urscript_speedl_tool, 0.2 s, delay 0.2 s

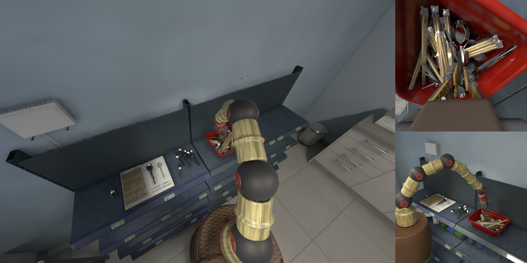R 214 883 699, 22 97 14, -82 10 56, 13. Base. Camera 957, 0 75 66, 100 0 0

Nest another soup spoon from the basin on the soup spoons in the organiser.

speedl(in_tool([-0.022, -0.005, -0.107, -0.10, 0.23, 0.00]), a=5)
rq_move(241)
set_base([0.000, 0.000, 0.00])
